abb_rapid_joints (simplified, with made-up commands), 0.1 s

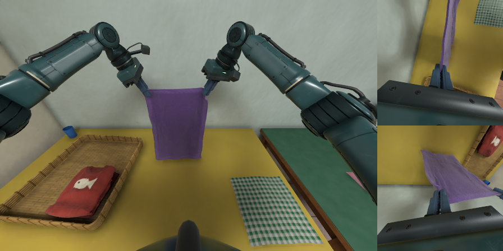R joints 93 18 -60 61 84 -92 -164, 615 -71 412, 24 38 -90, -48 85 23, 4. L joints 98 32 -73 64 97 -89 -56, 614 166 409, 23 -37 -90, -97 -4 -23, 3. Torso joints 444. Base. Head 0 36. Camera 117 0 607, 81 0 -59, 0 -100 0
T_ROB_R: MoveAbsJ [92.6,18.0,-60.1,61.2,84.0,-92.4,-164.1], v10, fine, tool0;
T_ROB_R: g_MoveTo 3.9;
T_ROB_L: MoveAbsJ [98.1,31.6,-72.8,63.7,97.5,-88.8,-55.7], v10, fine, tool0;
T_ROB_L: g_MoveTo 3.0;
Set_torso [443.7];
Set_base [0.0,0.0,0.0];
Set_head [0.0,36.1];

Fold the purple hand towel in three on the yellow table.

T_ROB_R: MoveAbsJ [92.6,18.0,-60.1,61.2,83.9,-92.4,-163.8], v10, fine, tool0;
T_ROB_R: g_MoveTo 0.0;
T_ROB_L: MoveAbsJ [98.1,31.7,-72.7,63.9,97.4,-88.7,-55.7], v10, fine, tool0;
T_ROB_L: g_MoveTo 0.1;
Set_base [0.0,0.2,0.0];
